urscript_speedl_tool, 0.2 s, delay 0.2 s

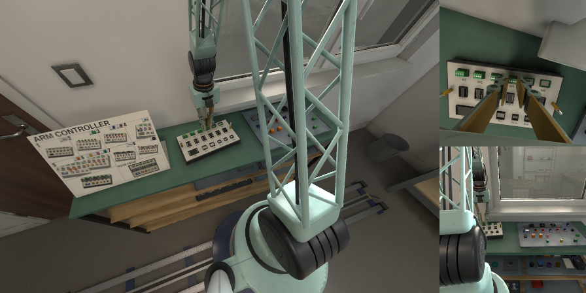R -73 603 575, -2 100 -1, 90 2 45, 21. Base. Camera 1495, 0 82 58, 100 0 0

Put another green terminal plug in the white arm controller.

speedl(in_tool([0.000, 0.000, 0.027, 0.00, 0.00, 0.00]), a=5)
rq_move(239)
set_base([0.000, 0.000, 0.00])
